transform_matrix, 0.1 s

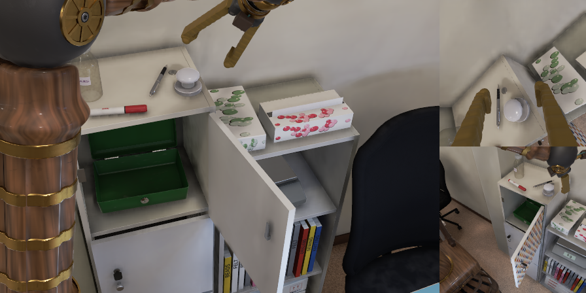R 439 683 1209, -26 60 -76, 81 -29 -50, 91. Camera 202 -369 1841, 18 73 -66, 97 -23 1
matrix: 0.523 0.813 -0.256 0.439 0.745 -0.289 0.601 0.683 0.415 -0.505 -0.757 1.209; gripper: 0.091

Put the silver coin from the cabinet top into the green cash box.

matrix: 0.501 0.810 -0.304 0.437 0.772 -0.261 0.579 0.702 0.390 -0.525 -0.756 1.192; gripper: 0.094
